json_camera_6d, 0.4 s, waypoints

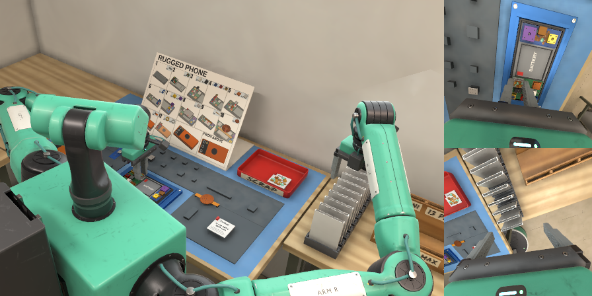R 340 95 1170, -5 80 60, 72 44 -54, 110. L -263 82 1483, -5 80 59, -55 48 -69, 21. Base. Camera 996, 5 -80 -60
{"right": {"position": [0.340, 0.095, 1.170], "rotation": [0.697, -0.401, 0.594, 0.715, 0.443, -0.541], "gripper": 0.110}, "left": {"position": [-0.263, 0.082, 1.483], "rotation": [0.836, 0.356, -0.416, -0.546, 0.477, -0.688], "gripper": 0.021}, "base": [0.000, 0.000, 0.000]}

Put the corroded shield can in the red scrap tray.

{"right": {"position": [0.340, 0.095, 1.170], "rotation": [0.697, -0.400, 0.594, 0.715, 0.443, -0.541], "gripper": 0.110}, "left": {"position": [-0.259, 0.067, 1.472], "rotation": [0.828, 0.363, -0.426, -0.558, 0.472, -0.682], "gripper": 0.017}, "base": [0.000, 0.000, 0.000]}
